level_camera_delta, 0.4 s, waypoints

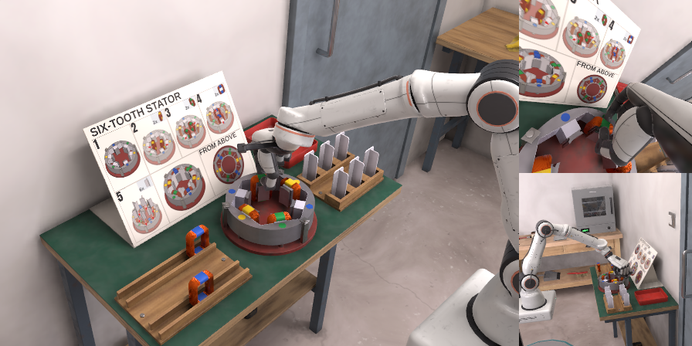R 49 897 1132, -1 100 3, -24 -4 97, 4, tips 25 47 154, 26 83 156, 9 62 91, -14 58 81, -31 59 74. Base. Camera 961, 3 61 79, 100 -4 0

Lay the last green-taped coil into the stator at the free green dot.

R500499501500500500499t500499500i500501500m500501499r500500499l500500499 B500500500
